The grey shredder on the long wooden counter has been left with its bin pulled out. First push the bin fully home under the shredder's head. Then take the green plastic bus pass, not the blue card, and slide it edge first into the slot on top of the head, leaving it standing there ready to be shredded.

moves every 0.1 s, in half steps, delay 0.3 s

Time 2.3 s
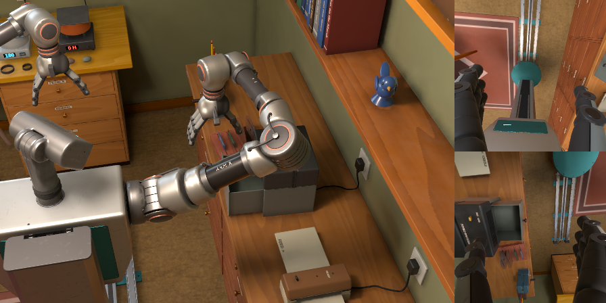C544 R488796580500600500402500481126t500425645i523574647m500574647r477574647e533744510 L372772599500600500598500519126t500576645i523426647m500426647r477426647e304736556

hold
B501500498
B502500493
B504500486
B507500478
B509500471
B512501464
B514501458
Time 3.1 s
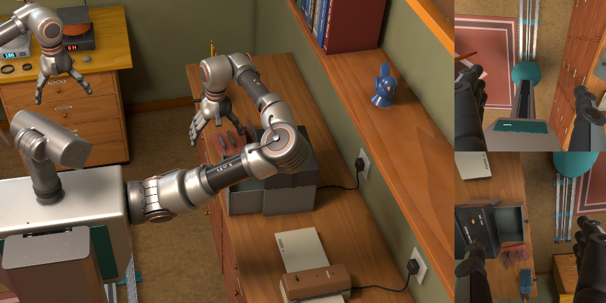C544 R491796578500600500401500484126t500425645i523574647m500574647r477574647e534744508 L375772600500600500599500516126t500576645i523426647m500426647r477426647e305736559

B516501452
B518503446
B521504441
B523505436
B525507431
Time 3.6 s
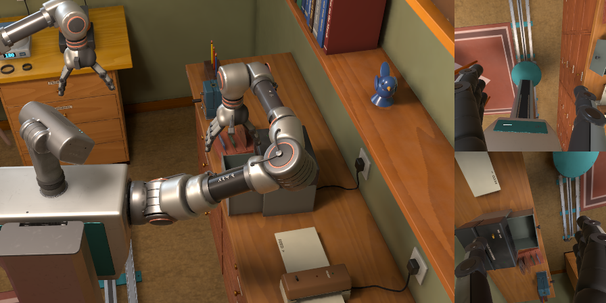C544 R503796569500600500400500499126t500425645i523574647m500574647r477574647e535744494 L393772608500600500600500501126t500576645i523426647m500426647r477426647e316736577

B527508427
B528510424
B529513422
B529515419
B529518417
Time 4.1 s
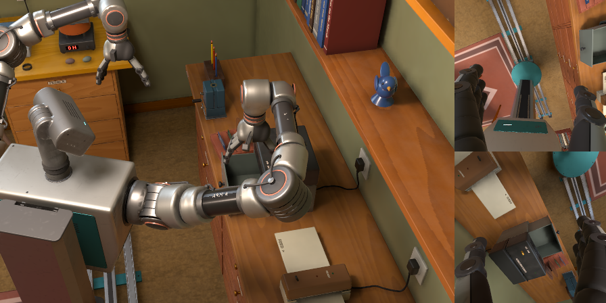C544 R518796551500600500403500525126t500425645i523574647m500574647r477574647e530744471 L421772617500600500597500475126t500576645i523426647m500426647r477426647e338736606

B528520416
B528521416
B526523417
B523524418
B522525419
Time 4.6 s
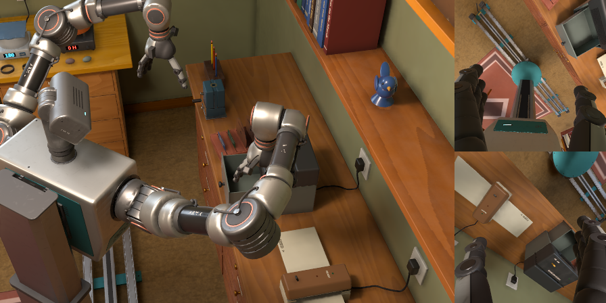C544 R523796526500600500415500553126t500425645i523574647m500574647r477574647e510744446 L451772619500600500585500447126t500576645i523426647m500426647r477426647e369736633

B519525421
B517525423
B514524427
B512524431
B510522436
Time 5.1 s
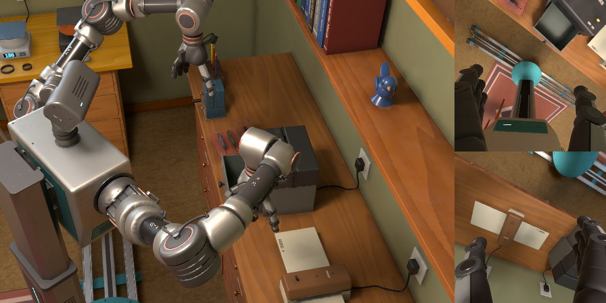C544 R515796501500600500436500576126t500425645i523574647m500574647r477574647e479744429 L475772611500600500564500424126t500576645i523426647m500426647r477426647e402736650

B508520440
B506518445
B504516451
B503514458
B502512464
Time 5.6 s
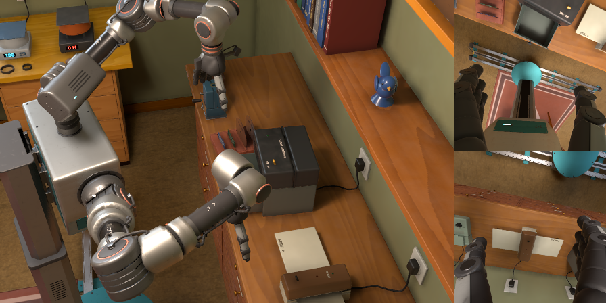C544 R499796482500600500456500590126t500425645i523574647m500574647r477574647e446744421 L488772599500600500544500410126t500576645i523426647m500426647r477426647e428736654

B502509471
B501507478
B500505485
B501502492
hold
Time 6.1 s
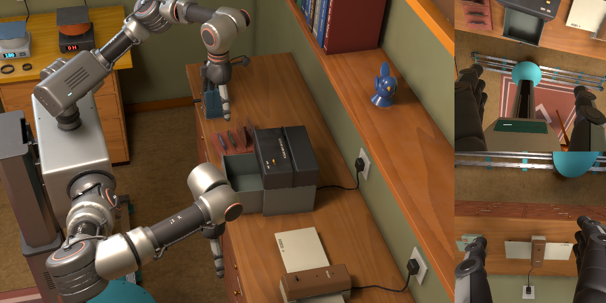C544 R487796472500600500470500595126t500425645i523574647m500574647r477574647e424744419 L492772589500600500530500405126t500576645i523426647m500426647r477426647e442736653

hold
hold
hold
L496510503502504498500t500497500i500503500m500503500r500503500
L495524507506512497500t500491500i500509500m500509500r500509500
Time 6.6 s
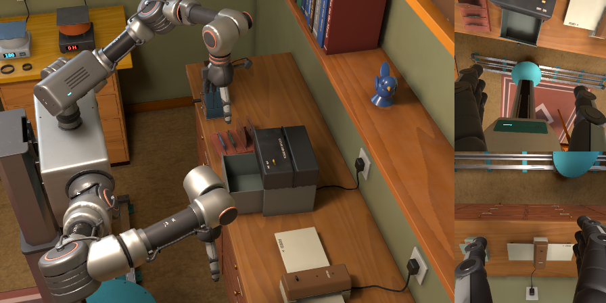C544 R485796470500600500472500596126t500425645i523574647m500574647r477574647e420744419 L493772587500600500528500404126t500576645i523426647m500426647r477426647e445736652

L494542511509518495500t500488500i500512500m500512500r500512500
L490556514511524492500t500489500i500511500m500511500r500511500
L487564518513530492500t500492500i500511500m500511500r500511500
L485570520513532492500t500493500i500511500m500511500r500511500
L483574521515532490500t500494500i500511500m500511500r500511500
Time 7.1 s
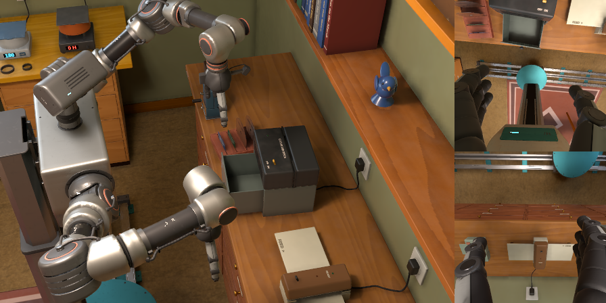C544 R485796471500600500472500596126t500425645i523574647m500574647r477574647e420744419 L492779589503600505519504402112t500566645i523437647m500437647r477437647e445737654

L483572521515532490500t500494500i500511500m500511500r500511500
L485572518515532492500t500493500i500511500m500511500r500511500e499512520
L485572518515532492500t500492499i500511500m500511500r500511500e499512518
L485572518515532490500t500491499i500511500m500511500r500511500e501516518
L485572520515532490500t500490500i500512500m500512500r500512500e501518518
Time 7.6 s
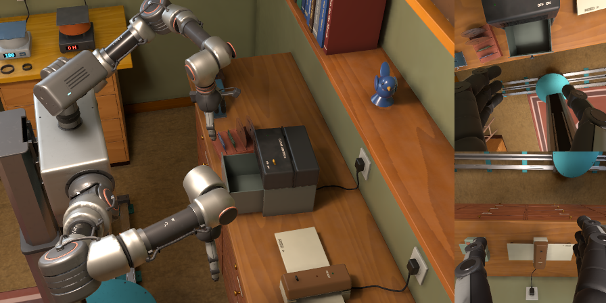C544 R485796471500600500472500596126t500425645i523574647m500574647r477574647e420744419 L488799595515598515490517402087t500557646i523453647m500453647r477453647e445742661

L485572520515532492500t500490500i500512500m500512500r500512500e502518516
L483574521515532492500t500490500i500512500m500512500r500512500e504518514
L483574521515532490500t500490500i500513500m500513500r500513500
L485572520515532490500t500489500i500513500m500513500r500513500
L485572520515532492500t500488500i500512500m500512500r500512500
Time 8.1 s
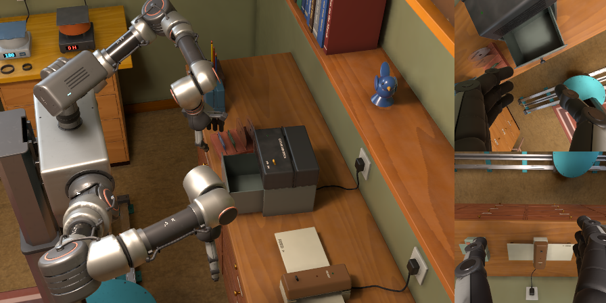C544 R485796471500600500472500596126t500425645i523574647m500574647r477574647e420744419 L484819601530593522463532413058t500545645i523469647m500469647r477469647e445746666

L485572520515532492500t500488500i500506500m500506500r500506500
L485574520515532490500t500487499i500505499m500505499r500505499
L485574520515532490500t500487499
L485574518515532492500t500487500
L485572520515532492500t500497499i500503499m500503499r500503499e517528491
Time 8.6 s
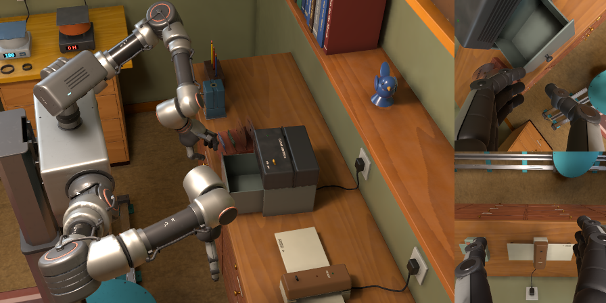C544 R485796471500600500472500596126t500425645i523574647m500574647r477574647e420744419 L480839606545586523443548433027t500530645i523485647m500485647r477485647e447752668

L485574520515534492500t500492496i500506498m500506498r500506498e519530489
L487574520515534490500t500496500i500500501m500500501r500500501
L487574520515532490500t500494499i500501500m500501500r500501500
L490572518515532490500t500489497i500503499m500503499r500503499
L502572514513532492500t500500501i500498500m500498500r500498500
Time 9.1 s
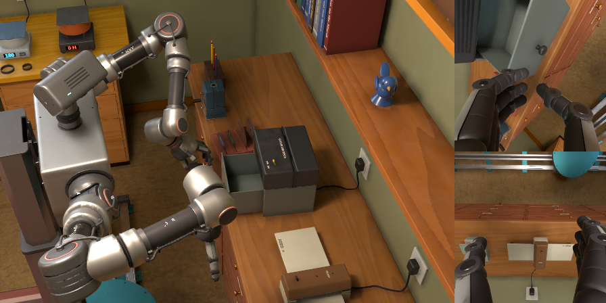C544 R485796471500600500472500596126t500425645i523574647m500574647r477574647e420744419 L476859612559579518431561461010t500517643i523490645m500490645r477490645e452761666

L516566510513528492500
L535546507509518495500
L552522506504510497500i500498501m500498501r500498501
L553508506e492502513
L547502505e488506528
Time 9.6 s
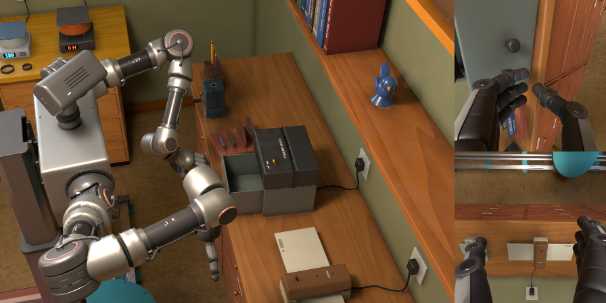C544 R485796471500600500472500596126t500425645i523574647m500574647r477574647e420744419 L478878615569571509429570490007t500513644i523488646m500488646r477488646e457774664

L539500506500500500500e491506520
L531498505
L520498501
hold
hold
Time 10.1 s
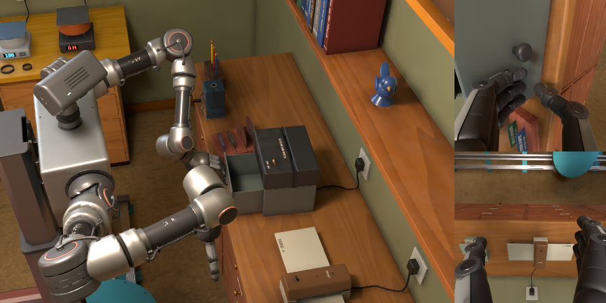C544 R485796471500600500472500596126t500425645i523574647m500574647r477574647e420744419 L491880617570571508430571492010t500515645i523487647m500487647r477487647e456776667

hold
L515500504
L533500505e494510513
L552500506e489520524
L562500509
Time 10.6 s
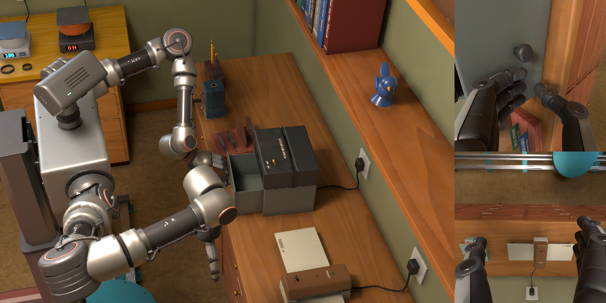C544 R485796471500600500472500596126t500425645i523574647m500574647r477574647e420744419 L493880617570571508430571492010t500515645i523487647m500487647r477487647e456775667

L568500510
L566498508
L553498506
L539500504e499510506
L525500504e496518513
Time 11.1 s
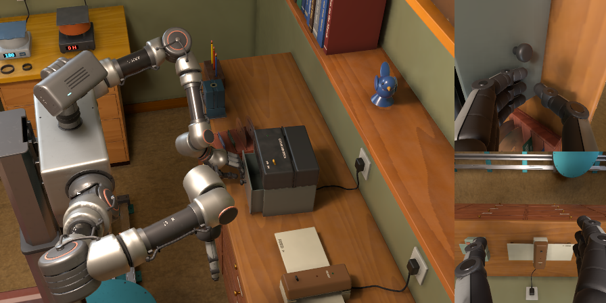C544 R485796471500600500472500596126t500425645i523574647m500574647r477574647e420744419 L508880619570571508430571492010t500515645i523487647m500487647r477487647e455777670

L517500504e494516515
L508500501e499510504
hold
hold
Lr500498500
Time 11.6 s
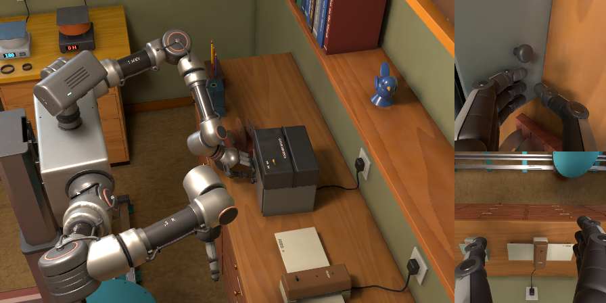C544 R485796471500600500472500596126t500425645i523574647m500574647r477574647e420744419 L516879620570571508430570492010t500515645i523487647m500487647r477488646e454779671

L499500504
L486494514
L472484530500500502500r500498501
L468472557499498506500r500500501e455476561
L468462584498496510500e430478587
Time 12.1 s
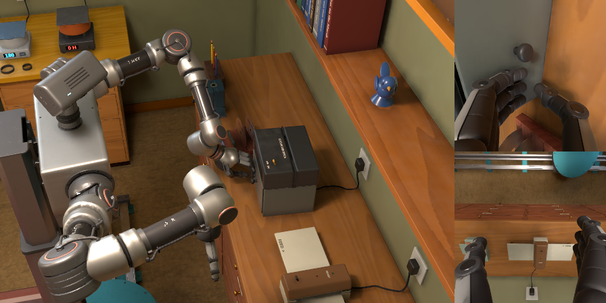C544 R485796471500600500472500596126t500425645i523574647m500574647r477574647e420744419 L516879621570571508430571492010t500515645i523487647m500487647r477487646e454779671

L470458597496496513500r500501500e413480596
L471458601496494517500e404482591
L473456601497492521500e401496583
L474454597496492525500e409496566
L477458592493490531500e423498550
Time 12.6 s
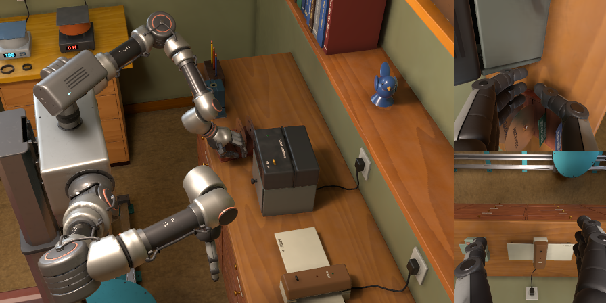C544 R485796471500600500472500596126t500425645i523574647m500574647r477574647e420744419 L507870640564576508425565489010t500515645i523487647m500487647r477487647e440774689

L478462584493488533500e441506535
L481466576493488535500
L485470565493490533500
L489478548494492527500
L493486531497494519500
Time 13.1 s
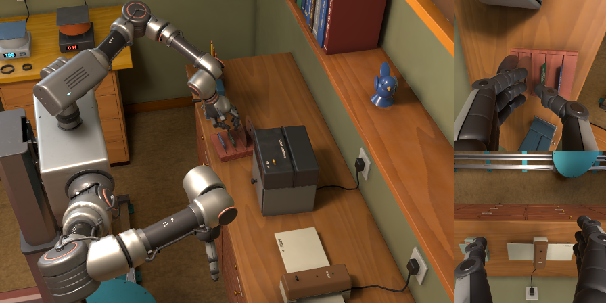C544 R485796471500600500472500596126t500425645i523574647m500574647r477574647e420744419 L500859665541591509412542478010t500515645i523487647m500487647r477487647e417773706

L496492517499496510500
hold
L500500500500500500500
hold
L500504498
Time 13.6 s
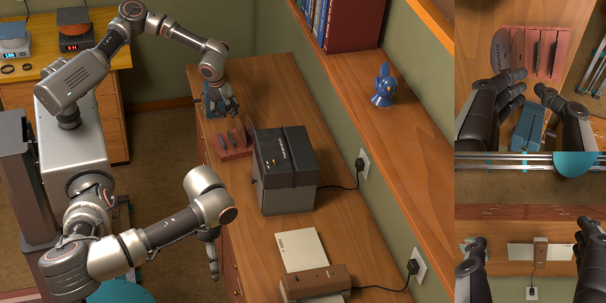C544 R485796471500600500472500596126t500425645i523574647m500574647r477574647e420744419 L497855675523597507407524472010t500515645i523487647m500487647r477487647e414773708

L505518493500498500500
L510534488
L514552484500496500500
L513564482
L510564486500498500500
L505560495
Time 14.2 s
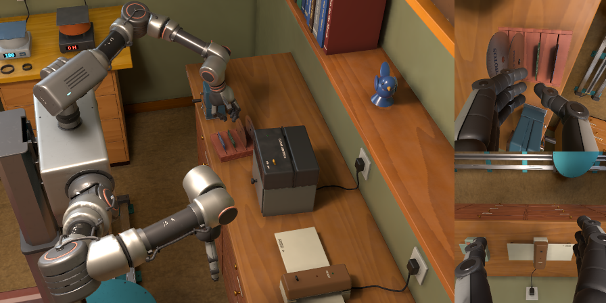C544 R485796471500600500472500596126t500425645i523574647m500574647r477574647e420744419 L499860673523597507408524470010t500515645i523487647m500487647r477487647e416774707

L502548500e517514491
L502538500e511510494
L502530500
L500524500
L500514500
